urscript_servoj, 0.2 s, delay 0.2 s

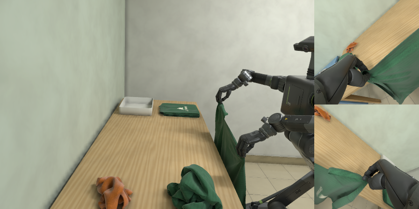R joints 91 62 -82 134 52 -82 74, 430 -207 250, 15 0 -99, 99 0 15, 0, tips 10 57 117, 20 50 123, 3 63 128, -13 51 122, -28 53 109. L joints 103 73 -122 133 29 -57 83, 415 277 128, 15 0 -99, -99 0 -15, 0, tips 15 -45 122, 16 -61 125, 4 -60 126, -13 -53 121, -27 -55 109. Torso joints 313. Base. Camera 817 1340 678, 3 -96 -29, -100 -5 5
servoj([1.5927, 1.0812, -1.4280, 2.3439, 0.9059, -1.4308, 1.2829]) # right
rq_move(255) # right
set_thumb([0.010, 0.057, 0.117]) # right
set_index([0.020, 0.050, 0.123]) # right
set_middle([0.003, 0.063, 0.128]) # right
set_ring([-0.013, 0.051, 0.122]) # right
set_little([-0.028, 0.053, 0.109]) # right
servoj([1.7890, 1.2804, -2.1365, 2.3232, 0.5075, -0.9961, 1.4424]) # left
rq_move(254) # left
set_thumb([0.015, -0.045, 0.122]) # left
set_index([0.016, -0.061, 0.125]) # left
set_middle([0.004, -0.060, 0.126]) # left
set_ring([-0.013, -0.053, 0.121]) # left
set_little([-0.027, -0.055, 0.109]) # left
set_torso([0.313])
set_base([0.000, 0.000, 0.0000])

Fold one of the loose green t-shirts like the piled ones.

servoj([1.4948, 1.0197, -1.4660, 2.1977, 0.7292, -1.3080, 1.2684]) # right
set_thumb([0.020, 0.074, 0.106]) # right
set_index([0.020, 0.037, 0.117]) # right
set_middle([0.005, 0.045, 0.120]) # right
servoj([1.7197, 1.2429, -2.1320, 2.2617, 0.3983, -0.9529, 1.5133]) # left
rq_move(255) # left
set_thumb([0.020, -0.075, 0.105]) # left
set_index([0.020, -0.039, 0.116]) # left
set_middle([0.005, -0.048, 0.121]) # left
